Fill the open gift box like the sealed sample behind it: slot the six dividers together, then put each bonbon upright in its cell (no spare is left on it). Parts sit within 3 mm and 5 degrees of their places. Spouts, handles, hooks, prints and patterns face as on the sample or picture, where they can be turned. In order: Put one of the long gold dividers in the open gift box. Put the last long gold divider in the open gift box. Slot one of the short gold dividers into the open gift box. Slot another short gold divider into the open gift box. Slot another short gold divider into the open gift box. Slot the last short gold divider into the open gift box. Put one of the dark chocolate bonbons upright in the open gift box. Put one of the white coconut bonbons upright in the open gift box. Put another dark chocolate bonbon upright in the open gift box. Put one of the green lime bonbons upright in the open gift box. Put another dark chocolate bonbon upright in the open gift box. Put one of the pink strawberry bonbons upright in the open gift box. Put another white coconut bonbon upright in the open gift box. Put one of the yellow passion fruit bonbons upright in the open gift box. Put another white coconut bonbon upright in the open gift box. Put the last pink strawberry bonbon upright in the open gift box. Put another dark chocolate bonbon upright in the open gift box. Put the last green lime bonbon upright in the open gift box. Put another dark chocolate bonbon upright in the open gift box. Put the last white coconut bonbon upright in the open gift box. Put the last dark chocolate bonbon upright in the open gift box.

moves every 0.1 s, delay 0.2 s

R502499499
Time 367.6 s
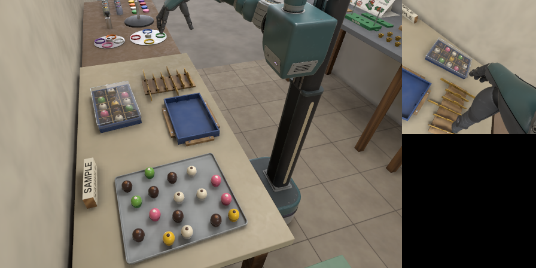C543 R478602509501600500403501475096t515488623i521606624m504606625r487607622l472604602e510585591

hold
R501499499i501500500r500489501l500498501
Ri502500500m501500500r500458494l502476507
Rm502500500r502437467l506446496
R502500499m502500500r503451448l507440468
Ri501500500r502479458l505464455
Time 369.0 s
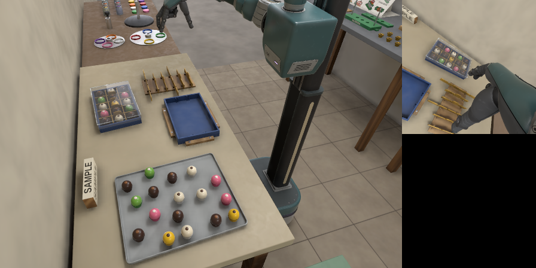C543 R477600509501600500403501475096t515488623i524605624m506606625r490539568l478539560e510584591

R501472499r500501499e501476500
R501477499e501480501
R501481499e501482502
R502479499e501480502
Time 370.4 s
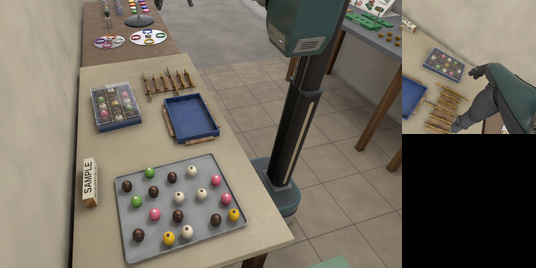C543 R478581509501600500403501475096t515488623i524605624m506606625r490540567l479539560e510564591

B471537458
B466545450
B464548448
B466545452
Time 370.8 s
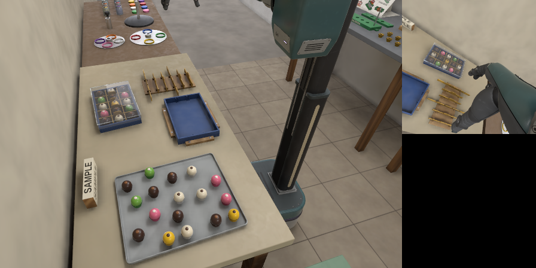C543 R483582510501600499402501480096t515488623i524605624m506606625r490540567l479539560e524563590

B472536460
B482523473
B493510488
hold
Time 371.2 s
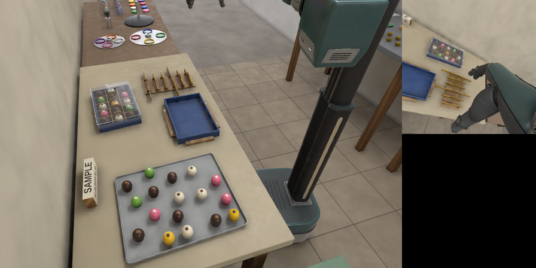C543 R508581509501600500400501495096t515488623i524605624m506606625r490540567l479539560e555563585

hold
hold
hold
hold
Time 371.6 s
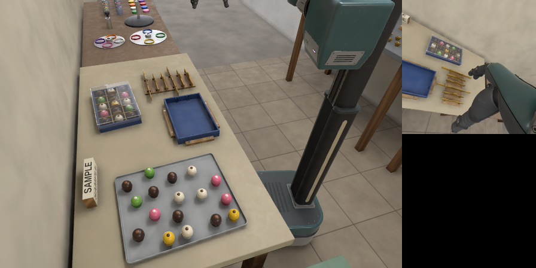C543 R509581511501600499400501497096t515488623i524605624m506606625r490540567l479539560e559564584

hold
hold
hold
hold
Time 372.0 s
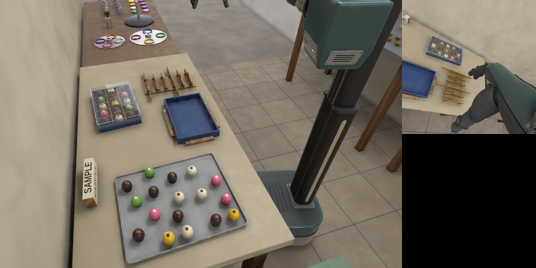C543 R510581510501600500400501497096t515488623i524605624m506606625r490540567l479539560e559563584

hold
R495505499t500505501i500491501m500494500
R488512500500499501500t500511501i500486501m500489500
R481520501500497501500t500511501i500487500m500488500
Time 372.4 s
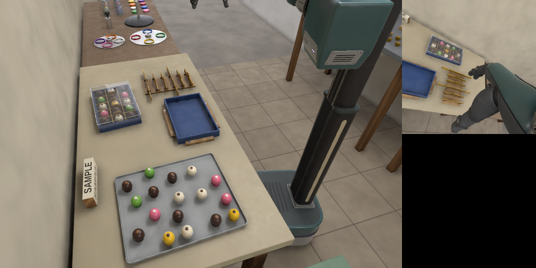C543 R510581510501600499400501497096t515488623i524605624m506606625r490540567l479539560e559563584

R477523502500497501500t500512500i500489500m500488500
R475525502500497501500t500512500i500488500m500488500
R475525502500497501500t500512500i500488500m500488500
R475526502500497502500t500512500i500488500m500488500
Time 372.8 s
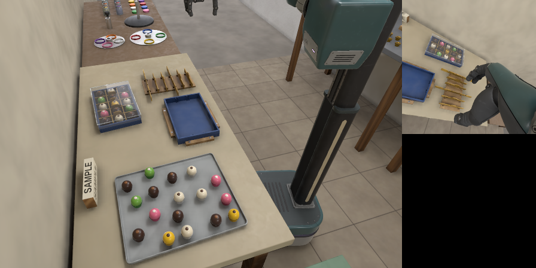C543 R501589511500600499400500494071t515503624i524587625m506590625r490540567l479539560e559567584

R475526502t500511500i500488500m500488500
R474525502500498502500t500510500i500488500m500488500
R474525502499497501500t500510500i500488500m500488500
R475525502499497501500t500510500i500494500m500488500
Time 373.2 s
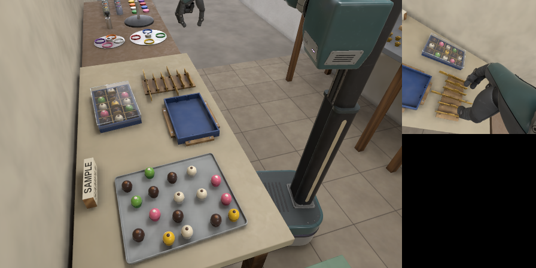C543 R491600513499600499400499490040t515518624i524571626m506575625r490540567l479539560e558572584

R475525502500497502500t500510500i500496500m500494500
R475525501500497502500t500501500i500498500m500499500
R474525501500497502500t500504499i499496499m500497499r500500498l500500499
R474525502500497501500t500503500i500499500m500498500r500500499l500499500
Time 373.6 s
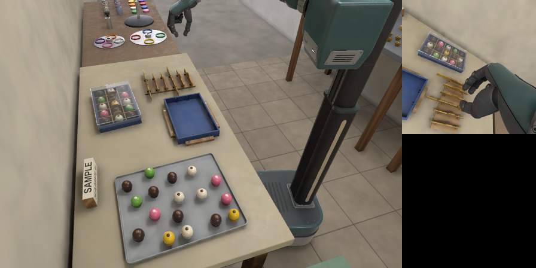C543 R481609514498600499401497486019t515528625i524562626m506562626r490540567l479539560e556577583

R475525502500497501500t500505499i500498499m500498499
R475525502500498502500t500501500i500501500m501500500l500500501
R475526502500498502500t500501500e492507493
R474525502500497502500m500501501
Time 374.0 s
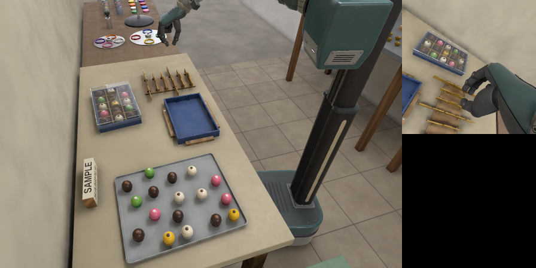C543 R470619515496600499402496482013t515532624i523560625m506561625r490540566l479539559e553581580

R474524502499497502500
R475525502499497501500
R475525502500498501500
R474526502500498502500
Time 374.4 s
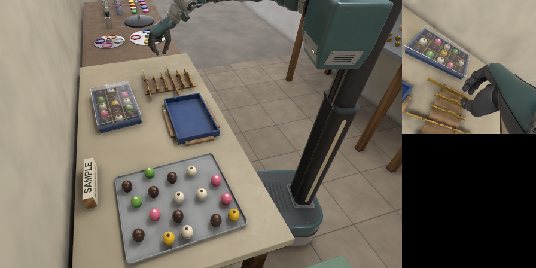C543 R458631517494600498403494478013t515533624i523560625m506562626r490540566l479539560e549584577

R474526502500497502500
R476527502500497502500
R478527502500498502500
R483530501500498501500
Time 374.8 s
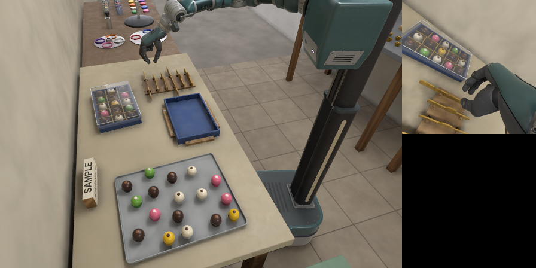C543 R449641518493600498403493475013t515533624i523560625m506562626r490540566l479539560e544589571

R488532500
R494529500
R498522500500500501500
R500511499
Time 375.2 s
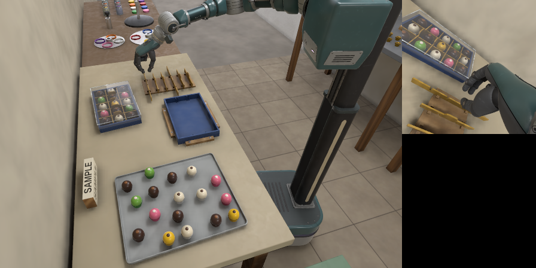C543 R440655519493600498404492472013t515533624i523560625m506562626r490540566l479539560e540594565

R501504499
hold
hold
hold
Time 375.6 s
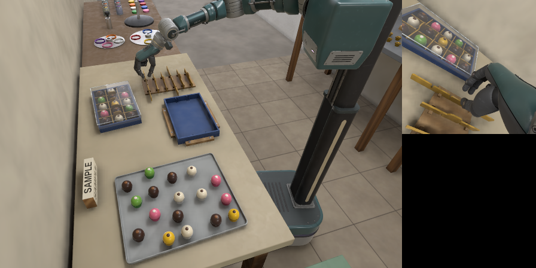C543 R440659519492600497404491472013t515533624i523560625m506562626r490540566l479539560e540597564

hold
hold
R503498498
hold
R502498498
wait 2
R500505501
R499511503500499500500
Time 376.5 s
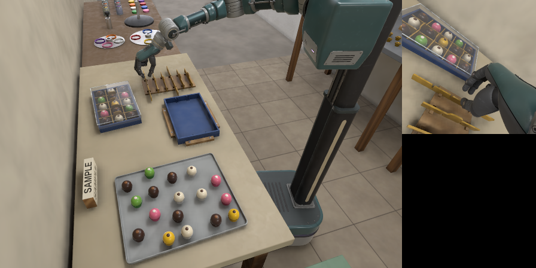C543 R440659519492600497404491472013t515533624i523560625m506562626r490540566l479539560e540597564

R499518504
R499521502
R500520500
R501516499
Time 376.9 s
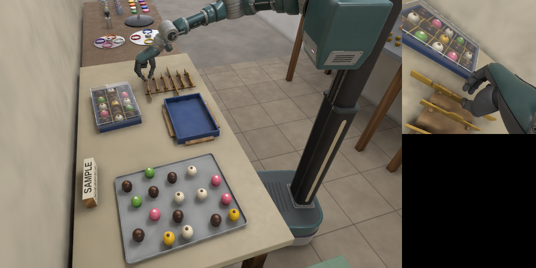C543 R439663520492600497405491471013t515533624i523560625m506562626r490540566l479539560e540599563

R502509499
hold
R501499499
Rt500502500i500498500m500496499
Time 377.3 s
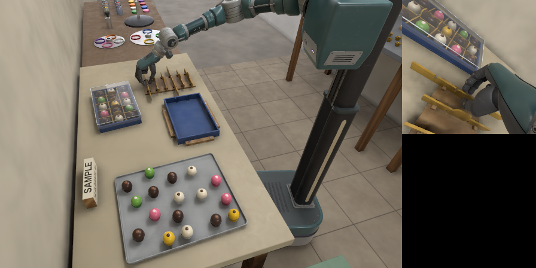C543 R439670520492600497405492471013t515533624i523560625m506562626r490540566l479539560e539602561

Rt500504500i500496500m500494499
hold
Rt500504500i500496500m500495500
Rt500504500i500496500m500496500
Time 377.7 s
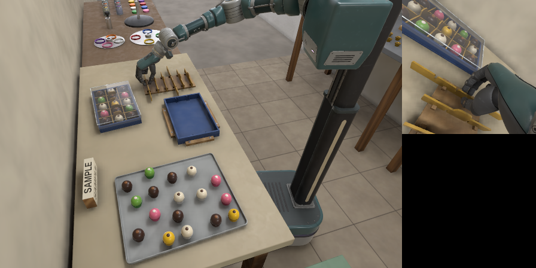C543 R439670520492600497405491471007t515536624i523558625m506557625r490540566l479539560e539602561

Ri500496500m500496500
Rt500499500i500495500m500501500
Rt500505498i500499499m500498499l500500499
Rt501511496i499497498m499496497r500501498l500500497
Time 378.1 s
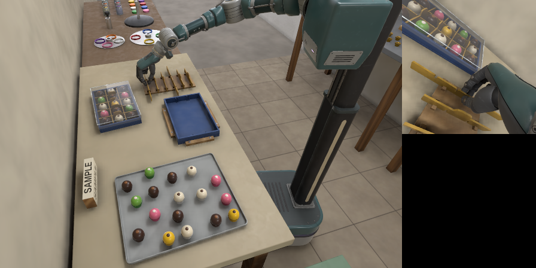C543 R439670520492600497405491471001t515538625i523554626m506554626r490540566l479539560e539602561

Rt501515495i499496498m499493497r500500497l501500497
Rr500500497
Ri499494497r500500497l501501497
Rt501512496r500500497
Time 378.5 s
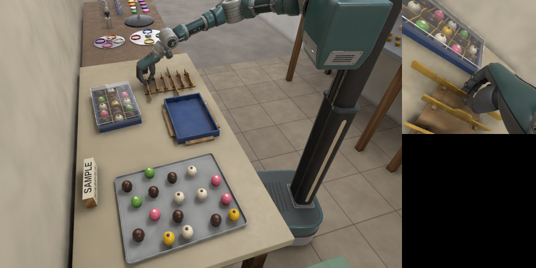C543 R439670520492600497405491471000t515540624i524554625m506553625r490540563l479539557e539602561

Rr500500497l500500498
Rr500500497l500500498
hold
R501494499r500501498l500501498
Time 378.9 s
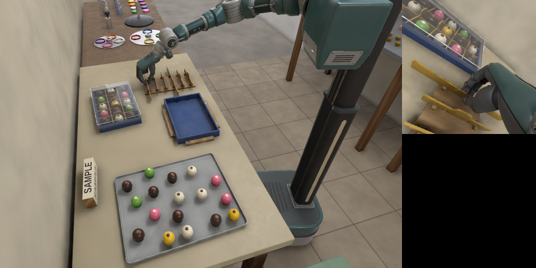C543 R439670520492600497405491471000t515540624i524553625m506553625r490540560l479540554e539602561

R501485499
R503472497
R508460493r500501498l500501499
R518462485
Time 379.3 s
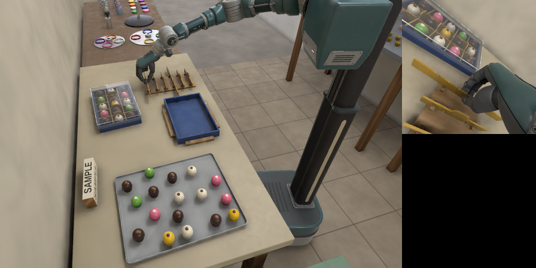C543 R439666520492600497405491471000t515540624i524553625m506553625r490541558l478541552e539601562

R530475472
R539490463i498494498r499502499
R542497459
R543499459
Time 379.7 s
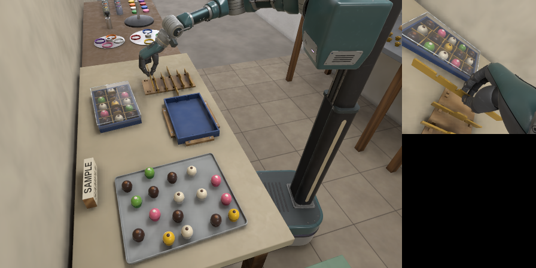C543 R445655515492600497405491471000t515540624i524553625m506553625r490542556l478542551e542595567

R543500459
R543500459
R543500459
R543500459
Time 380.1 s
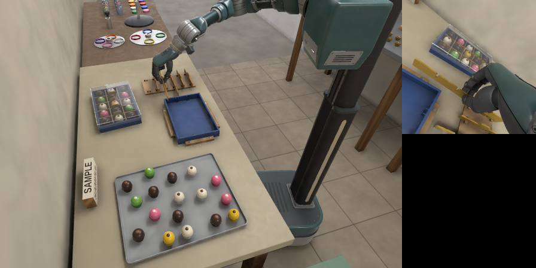C543 R464654497492600497405491471000t515540624i523554625m506553625r490543556l478542551e544597569

R543500459
R543500459500500500500
R543500459
R541503461
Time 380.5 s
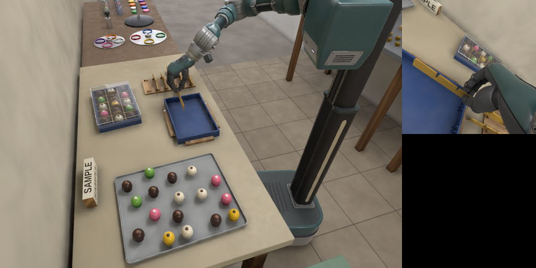C543 R480654480492600497405491471000t515540624i523554625m506553625r490543556l478542551e543601566

R536509464
R527515473
R516519485
R506516495
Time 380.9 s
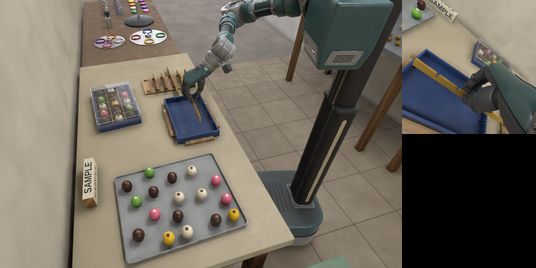C543 R495657465492600497405491471000t515540624i523554625m506553625r490543556l478542551e539607557

hold
R501502499
hold
hold
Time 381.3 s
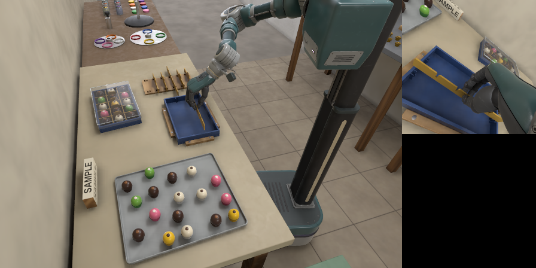C543 R498662463492600497405491471000t515540624i523554625m506553625r490543556l478542551e539611554

hold
hold
R500500500
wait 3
R501501500501499501500
R500502500503499501500
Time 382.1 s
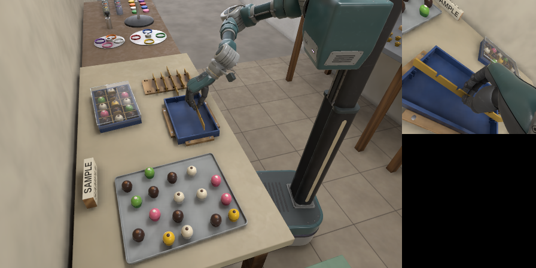C543 R498662463492600497405491471000t515540624i523554625m506553625r490543556l478542551e539611554

R500502501504498501500
R500502500504498501500
R500502501503498501500
R500502501503498501500
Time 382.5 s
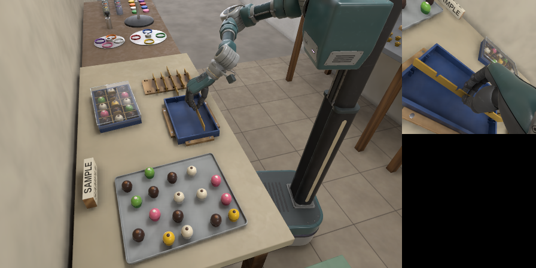C543 R497663464491600501405492469000t515540624i523554625m506553625r490543556l478542551e539610554

R500503501
R501504499
R502505497
R502505496
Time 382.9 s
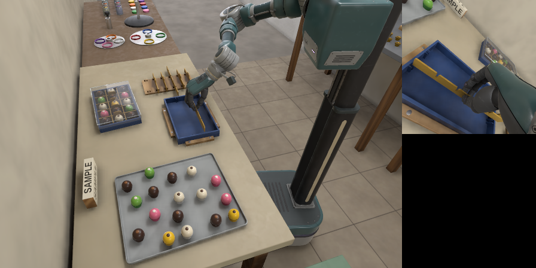C543 R497664465490599504406492466000t515540624i523554625m506553625r490543556l478542551e538610554

R501506497
R501508499m500493496
R501510500498500500500
R501510501497500499500
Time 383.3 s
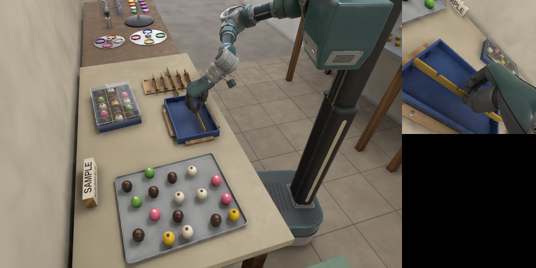C543 R497666464490599504406492466000t515540624i523554625m506553625r490543556l478542551e538611553

R500509501
R500508500499500500500
R501506499
hold
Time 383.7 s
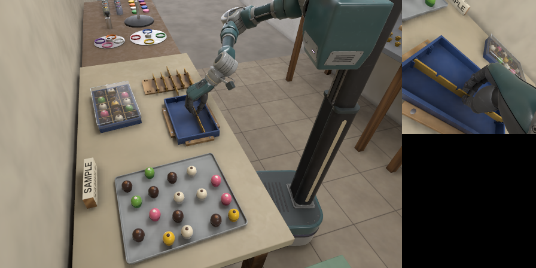C543 R497670464491600501406492466000t515540624i523553625m506553625r490543556l478542551e540613554

hold
Rt500509497i499496499m499495498
R501500499t500503499i500499499m500498499
Rt500499500i500501500m500501500
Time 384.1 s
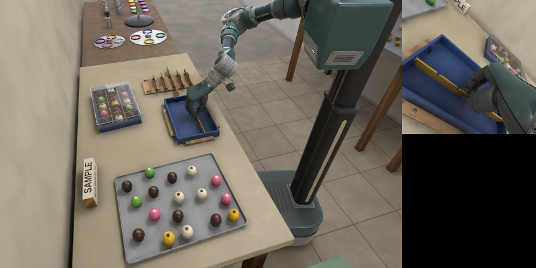C543 R497671464490600501406491466000t515540624i523553625m506553625r490543556l478542551e540614554

Rt500499500i500501500m500501500
Rt500498500i500502500m500502500
Rt500498500i500502500m500502500
Rt500495500i500505500m500506500r500499501l500499501
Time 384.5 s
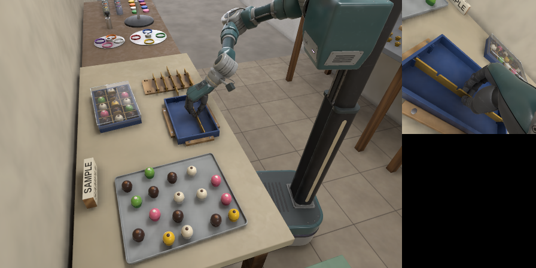C543 R497671464491600501406491466002t515538624i523555625m506554625r490543556l478542551e540614554

Rt500496500l500500503
Rr500498506l500499503
Rr500499504l501498506
Ri500501500m500501500r500498506
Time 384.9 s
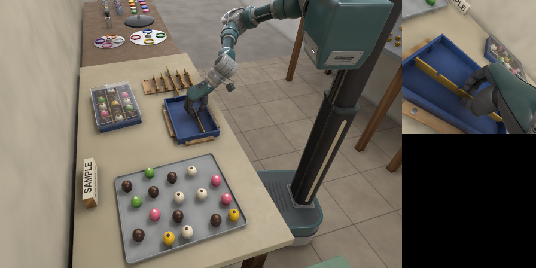C543 R497671464491600501406491466011t515534624i523560625m506560625r490542557l478541553e540614554

Rt500499500r500499505l500500503
R501498499l501500502
R501490499
R500480500r500500501
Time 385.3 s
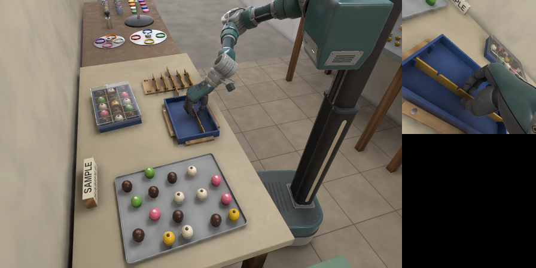C543 R497671464491600501406491466013t515533624i523561625m506561625r490540564l478540558e540614554

R498468506
R495462513
R488471528499501500500
R482486542
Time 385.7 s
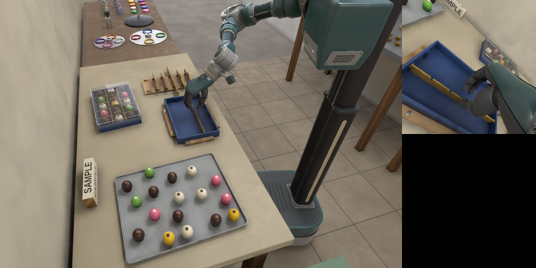C543 R496662466490600501406491467014t515532624i523561625m506561625r490540566l479539559e539610555

R478497551499501499500
R477499551
R477499550
R477499550500501500500
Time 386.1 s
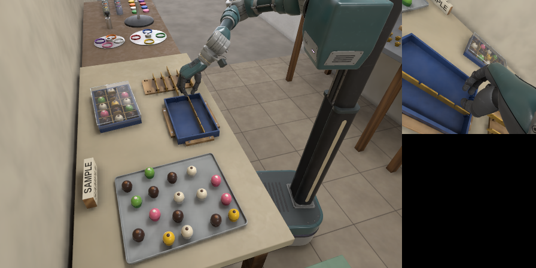C543 R489657483491600499406491468014t515532624i523561625m506561625r490540566l479539559e545602567

R477499550
R478500550499501500500
R478500551499501500500
R478500550
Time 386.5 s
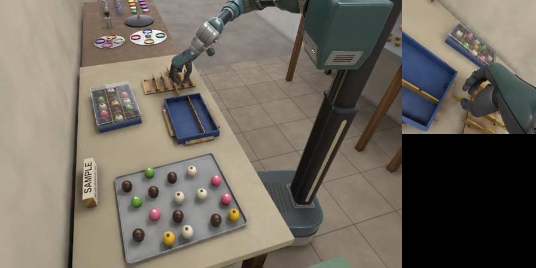C543 R479657503492600499405492469014t515532624i523561625m506561625r490540566l479539559e553596578

R479502547500501500500
R481506541499501500500
R488512527
R495515512
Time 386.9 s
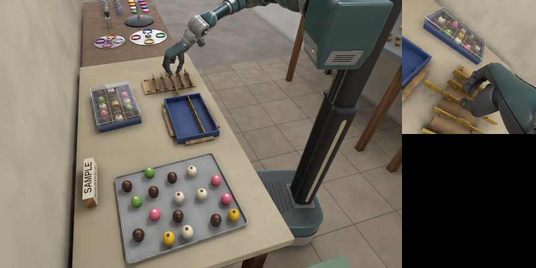C543 R472657521492600498405491470014t515532624i523561625m506561625r490540566l479539559e560592583

R500512502
hold
hold
hold
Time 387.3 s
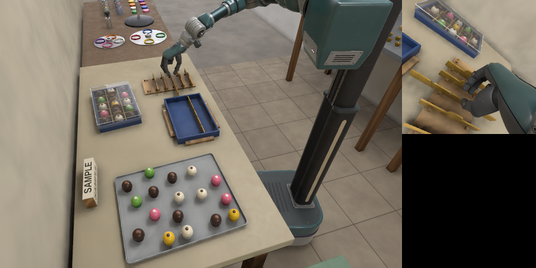C543 R468662529492600497405491471014t515532624i523561625m506561625r490540566l479539559e560593584

hold
R501507498
R501515498
R501520499
R500517500
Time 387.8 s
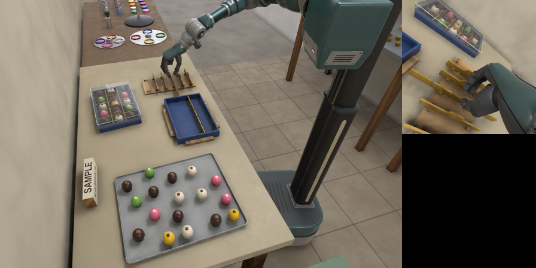C543 R468663529492600497405491471014t515532624i523561625m506561625r490540566l479539559e560593583

R501511499
hold
hold
Rt500502500i500498500m500498500
